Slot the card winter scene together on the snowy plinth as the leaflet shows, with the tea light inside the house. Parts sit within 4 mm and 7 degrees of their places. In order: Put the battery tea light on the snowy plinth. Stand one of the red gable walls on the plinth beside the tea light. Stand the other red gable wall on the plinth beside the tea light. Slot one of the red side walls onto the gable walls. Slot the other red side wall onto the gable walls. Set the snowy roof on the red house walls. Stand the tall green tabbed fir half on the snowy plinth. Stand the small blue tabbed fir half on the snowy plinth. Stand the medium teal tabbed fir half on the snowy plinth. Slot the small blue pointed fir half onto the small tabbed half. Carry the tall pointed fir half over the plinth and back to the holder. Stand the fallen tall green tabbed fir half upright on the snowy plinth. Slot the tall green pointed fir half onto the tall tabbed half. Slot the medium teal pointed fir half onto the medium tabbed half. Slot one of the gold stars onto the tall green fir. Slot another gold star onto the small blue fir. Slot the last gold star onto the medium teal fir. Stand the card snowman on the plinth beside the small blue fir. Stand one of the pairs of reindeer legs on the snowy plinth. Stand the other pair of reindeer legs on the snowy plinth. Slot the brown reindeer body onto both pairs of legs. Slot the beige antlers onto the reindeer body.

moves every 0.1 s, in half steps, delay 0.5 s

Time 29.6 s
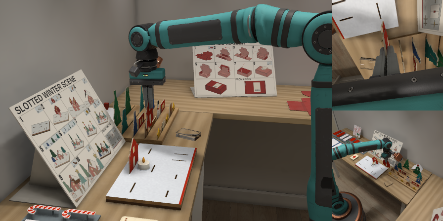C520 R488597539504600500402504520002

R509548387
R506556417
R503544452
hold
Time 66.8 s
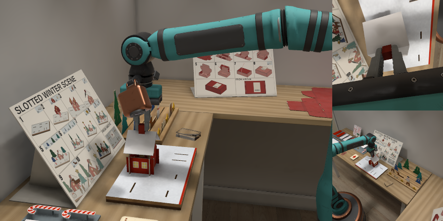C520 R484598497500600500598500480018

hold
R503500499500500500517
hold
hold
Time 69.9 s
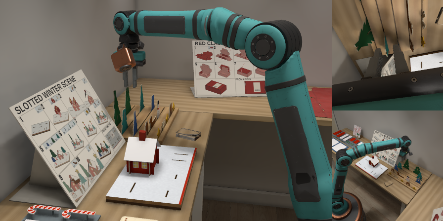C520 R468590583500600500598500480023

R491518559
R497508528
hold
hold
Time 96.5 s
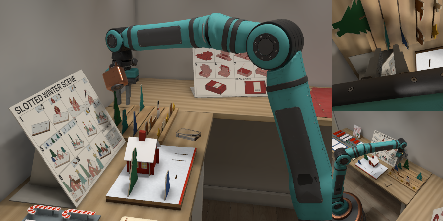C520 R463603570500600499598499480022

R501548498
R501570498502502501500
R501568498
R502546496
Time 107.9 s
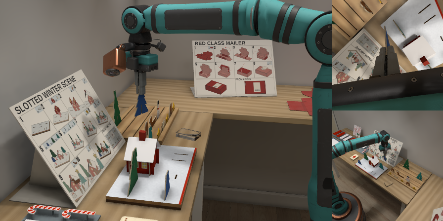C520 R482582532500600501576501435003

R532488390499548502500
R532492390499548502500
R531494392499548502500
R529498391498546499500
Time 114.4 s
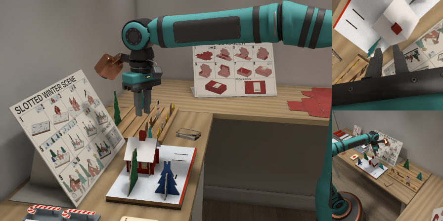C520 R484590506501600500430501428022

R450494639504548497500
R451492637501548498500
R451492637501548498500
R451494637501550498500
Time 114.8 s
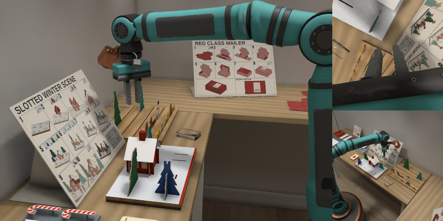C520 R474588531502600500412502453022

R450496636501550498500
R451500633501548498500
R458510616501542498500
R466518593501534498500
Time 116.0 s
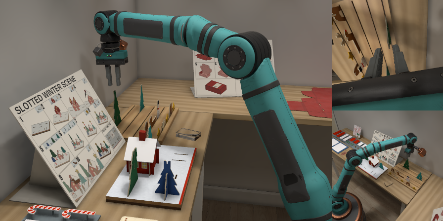C520 R453590587505600499402505521022

R498556495
R498566495
R502554496
R502532496502500501500
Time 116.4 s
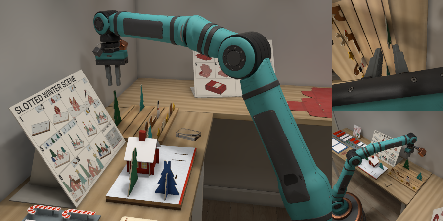C520 R453590587505600499402505521022

hold
hold
R502496496500500500478
hold
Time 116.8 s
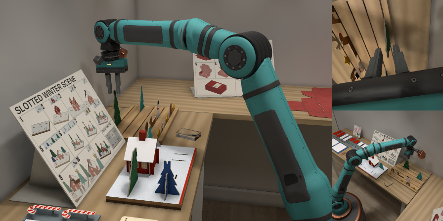C520 R452597587505600498402505520022

hold
hold
hold
hold
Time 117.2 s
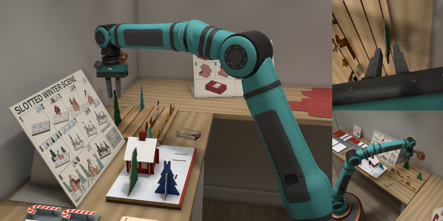C520 R453602587504600499402504520022

hold
hold
R499496497
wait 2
R500470496
R500438491502498501500
R504402475502492501500
R509382457502484501500
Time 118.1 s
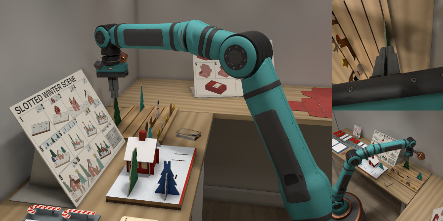C520 R453602586505600499402505520003

R515382429499474502500
R520392408499466502500
R524414388499458502500
R526430375499454502500
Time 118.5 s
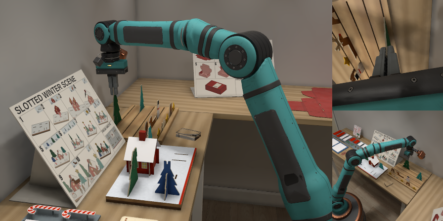C520 R452598586505600499402505520003

R527448369499452502500
R528460367499452502500
R528470367499450502500
R528476367499450502500
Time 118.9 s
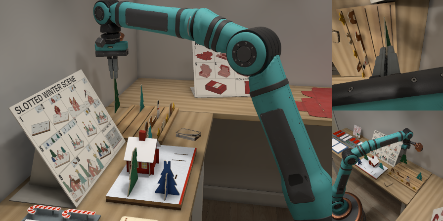C520 R454580577504600500400504508003

R528480367499450502500
R528484367499452502500
R528486367499452502500
R528486367499450502500
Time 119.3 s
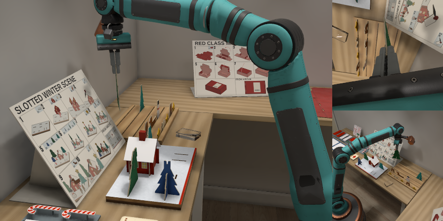C520 R459570556503600501402503481003

R530486368497450501500
R529486370497450501500
R529488370497452501500
R527490369497452501500
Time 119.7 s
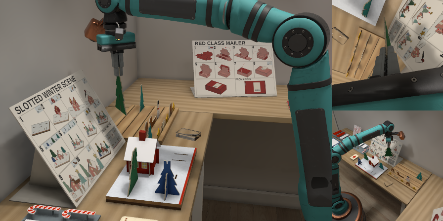C520 R464567532502600501413503450003

R528492367497452501500
R528494367497450501500
R530496368497450501500
R528502372497452501500
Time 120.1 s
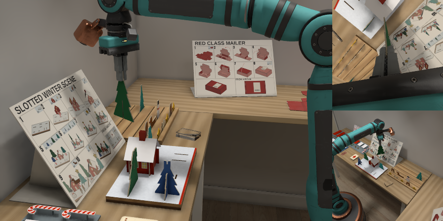C520 R469565510501600501431502427003

R525514386497458501500
R521522407497466501500
R515520442497478501500
R508512472
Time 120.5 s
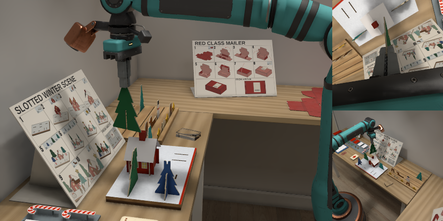C520 R474564488501600501455502411003

R504502493
hold
hold
hold
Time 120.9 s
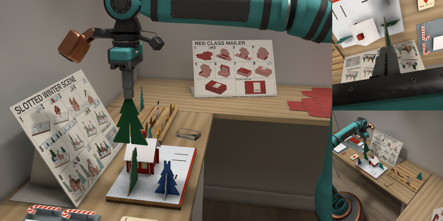C520 R478567470500600501477501403003

hold
hold
R504498502
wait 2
R511498501
R519498499500498500500
R521504500
R514510499
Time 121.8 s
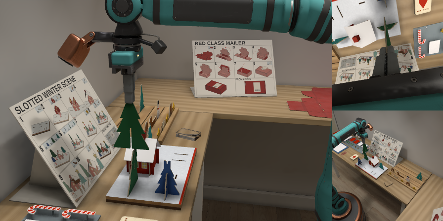C520 R479568468500600500480500402003

R504518500
R500522500
R500532500
R500544500
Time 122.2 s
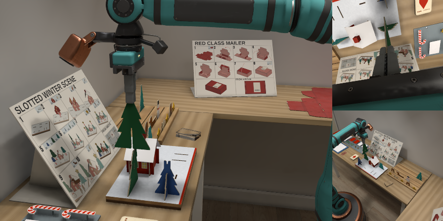C520 R480568468500600500480500402003

R499556502
R497564501
R496568503
R497570501
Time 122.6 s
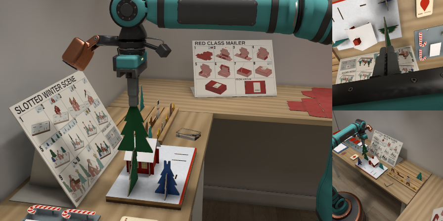C520 R481570468500600500481500402003

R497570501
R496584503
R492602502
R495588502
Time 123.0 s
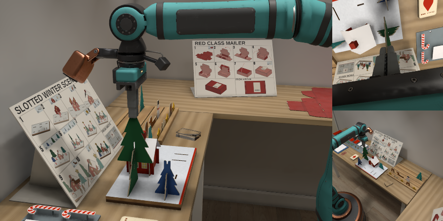C520 R481579468500600500481500402003

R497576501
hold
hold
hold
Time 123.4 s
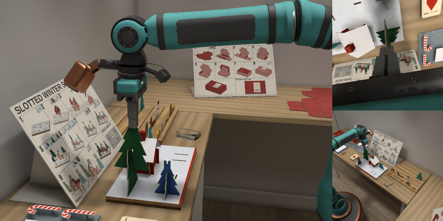C520 R480585468499600500481500402003

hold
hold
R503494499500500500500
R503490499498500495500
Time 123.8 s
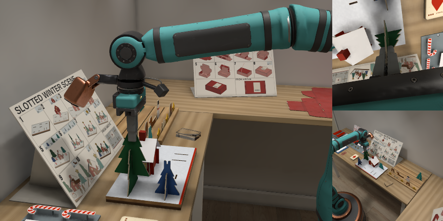C520 R480594469500600499480499402003

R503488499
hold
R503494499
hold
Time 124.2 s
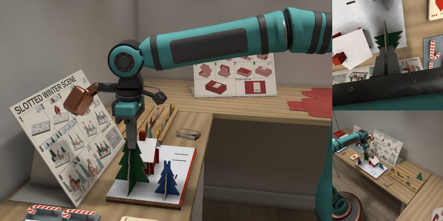C520 R479599469502600499481500402003

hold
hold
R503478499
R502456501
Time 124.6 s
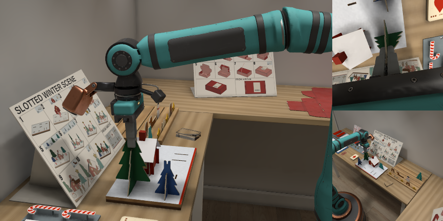C520 R479598469504600499481500402003

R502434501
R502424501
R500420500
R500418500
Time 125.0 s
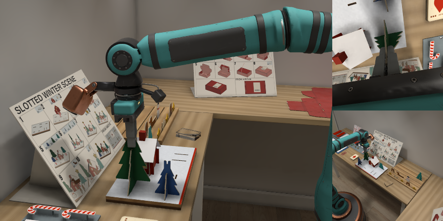C520 R479598468504600499481500402003

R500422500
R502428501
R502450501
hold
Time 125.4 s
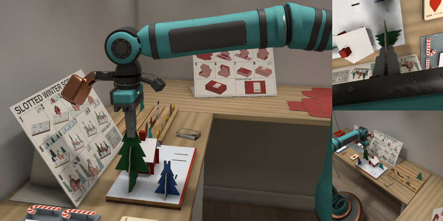C520 R479590468504600499481500402003

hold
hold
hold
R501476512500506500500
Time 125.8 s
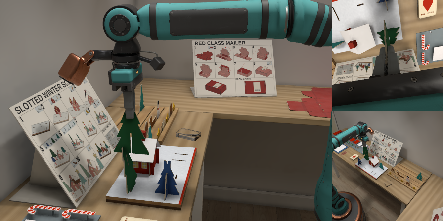C520 R479578468504600499481500402003

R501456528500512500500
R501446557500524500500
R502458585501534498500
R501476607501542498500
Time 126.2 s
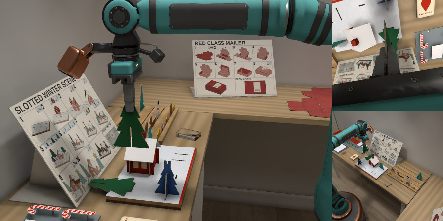C520 R479574469504600499481500402003

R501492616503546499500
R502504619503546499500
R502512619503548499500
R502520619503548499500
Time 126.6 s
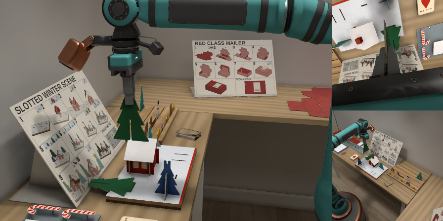C520 R479569472504600498475499403003

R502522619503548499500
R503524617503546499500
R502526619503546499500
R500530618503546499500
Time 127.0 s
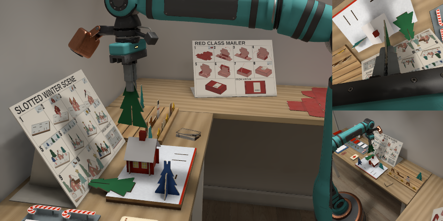C520 R478566490504600497452500412003

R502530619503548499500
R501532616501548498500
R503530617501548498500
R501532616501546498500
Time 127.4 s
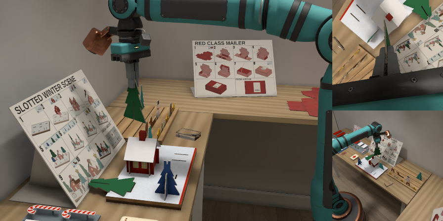C520 R478570510504600497429501429003

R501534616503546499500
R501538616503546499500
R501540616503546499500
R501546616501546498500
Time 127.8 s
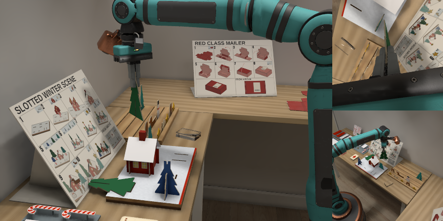C520 R477575530504600496413501451003

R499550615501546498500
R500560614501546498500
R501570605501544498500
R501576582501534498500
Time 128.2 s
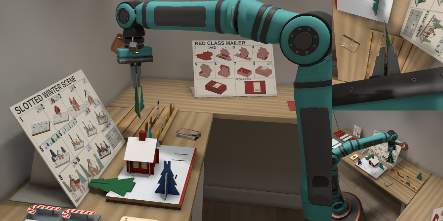C520 R477581549503600495403502476003

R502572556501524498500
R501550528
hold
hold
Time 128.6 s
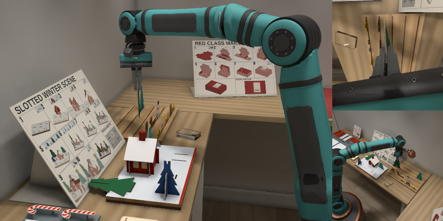C520 R476588566503600495400503500003

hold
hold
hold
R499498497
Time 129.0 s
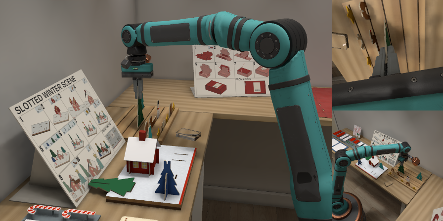C520 R476602581503600494402504520003

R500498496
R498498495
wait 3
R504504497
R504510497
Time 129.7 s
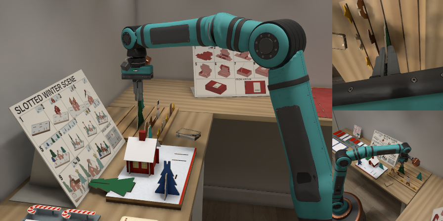C520 R476603581503600494402504520003

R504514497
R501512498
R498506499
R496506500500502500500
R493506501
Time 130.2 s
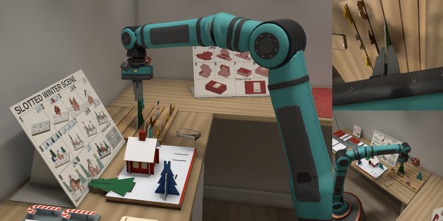C520 R476603581503600494402504520003

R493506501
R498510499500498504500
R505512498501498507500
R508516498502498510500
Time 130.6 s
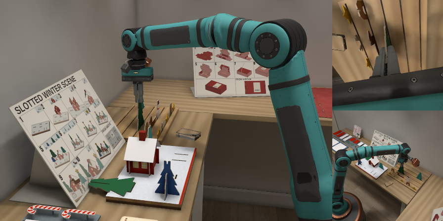C520 R476604581503600495402504520003

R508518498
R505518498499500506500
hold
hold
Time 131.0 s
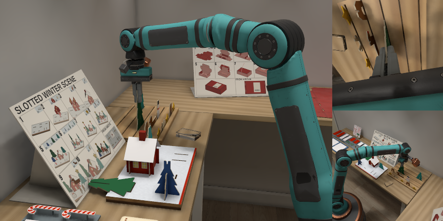C520 R475604581504600495402505521003

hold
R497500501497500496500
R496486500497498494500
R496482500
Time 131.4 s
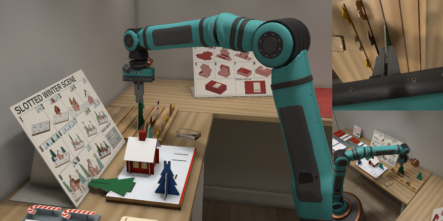C520 R477605580500600496402501521003

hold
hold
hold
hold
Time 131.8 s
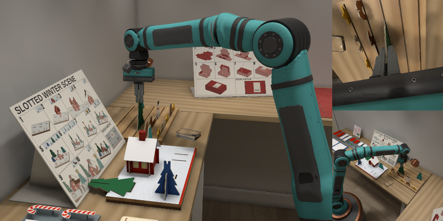C520 R477605581501600496402502521003

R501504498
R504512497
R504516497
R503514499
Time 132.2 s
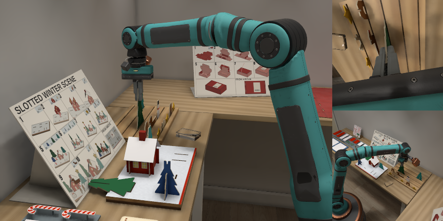C520 R476603581502600495402503520003

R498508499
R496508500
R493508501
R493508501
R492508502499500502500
